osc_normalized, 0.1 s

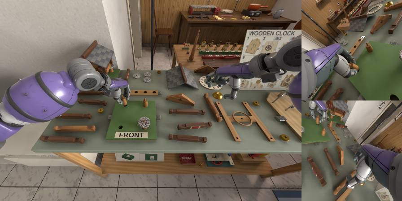R 500 -256 141, 0 0 -100, 85 52 0, 37, tips 15 11 112, 15 82 113, 6 44 74, -10 40 66. L 536 127 58, 0 0 -100, -88 48 0, 16, tips 16 -30 124, 24 -61 126, 6 -60 125, -10 -43 56. Base. Head 0 48. Camera 184 0 441, 67 0 -74, 0 -100 0

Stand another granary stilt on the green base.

[0.000, 0.000, 0.000, 0.000, 0.000, 0.000, 0.23, 0.000, 0.000, 0.000, 0.000, 0.000, 0.000, 0.000, 0.000, 0.000, 0.000, 0.000, 0.000, -0.004, 0.002, -0.015, -0.014, 0.001, 0.000, 0.97, 0.000, 0.000, 0.000, 0.000, 0.000, 0.000, 0.000, 0.000, 0.000, 0.000, 0.000, 0.000, 0.000, 0.000, 0.000, 0.000, 0.000]
